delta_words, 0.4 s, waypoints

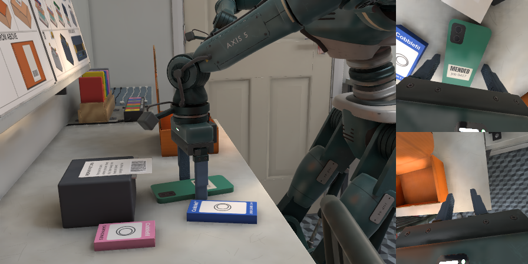R -4 187 1215, -41 89 -19, -17 12 98, 36. L -18 287 706, 0 100 0, -32 0 95, 90. Base. Camera 302, -1 26 97, 100 3 0

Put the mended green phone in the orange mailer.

R right 0 L down 3 away 1 tipaway 0 close 27 B500500500
